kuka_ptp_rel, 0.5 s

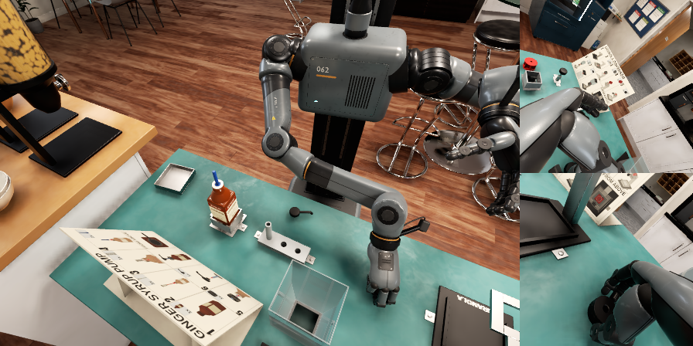R joints 59 -2 -66 69 19 -76 69, 579 203 784, -1 0 -100, 98 18 -1, 46, tips 17 16 123, 27 80 125, 6 78 124, -13 41 66. L joints -12 69 45 137 -115 69 -54, 480 275 1128, 75 -61 -26, -53 -78 32, 96, tips 17 13 122, 29 -106 124, 6 -107 125, -18 -107 121. Torso joints 560. Base. Camera 886 31 1523, -60 -26 -76, -33 94 -6

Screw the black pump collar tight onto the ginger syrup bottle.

R: PTP_REL {A1 -0.15, A2 -0.09, A3 -0.18, A4 -0.25, A5 -0.14, A6 0.28, A7 0.10}
R: GRIP(41.7)
R: SET_thumb({thumb_x -0.2, thumb_y 2.2, thumb_z 0.1})
R: SET_index({index_x -0.2, index_y -2.9, index_z -0.3})
R: SET_middle({middle_x 0.0, middle_y -2.9, middle_z 0.0})
R: SET_ring({ring_x 0.0, ring_y 0.2, ring_z 0.9})
L: PTP_REL {A1 -0.03, A2 -0.03, A3 0.05, A4 0.02, A5 0.02, A6 0.01, A7 -0.03}
